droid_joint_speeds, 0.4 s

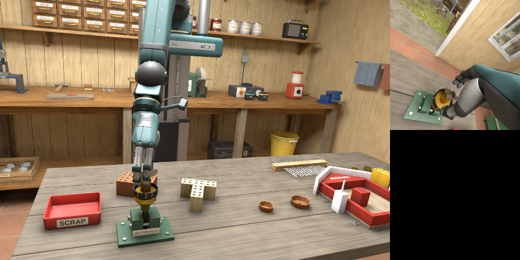R joints 22 73 77 -7 0, 677 -233 162, 0 0 -100, 93 -38 0, 62, tips 16 8 124, 21 85 126, 4 86 125. Torso joints 935. Base. Camera 1269 -359 445, -89 36 -28, 35 93 7

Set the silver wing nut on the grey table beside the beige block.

[0.00, 0.00, 0.00, 0.00, 0.00, 0.61, -0.001, 0.029, 0.001, 0.000, -0.032, 0.002, 0.000, -0.037, 0.000, 0.000, 0.000, 0.000, 0.000]
